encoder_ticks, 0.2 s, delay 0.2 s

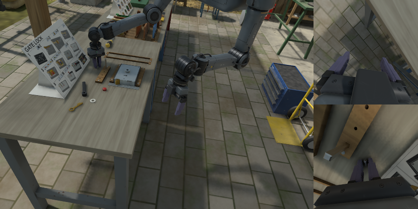R joints 30 6 13 46 8 -76 64, 568 -377 12, 0 0 -100, 100 7 0, 18. L joints -5 0 1 106 2 -92 -3, 440 253 108, 18 0 -98, 0 -100 0, 94. Torso joints 629. Base. Camera 970 837 761, -46 -61 -64, -84 54 10
2394,2113,2196,2566,2134,1182,2779,18,1995,2044,2058,3257,2068,1007,2017,94,629,0,0,2048

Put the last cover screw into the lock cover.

2387,2106,2189,2585,2140,1171,2782,23,1995,2044,2059,3257,2068,1007,2017,94,629,0,0,2048
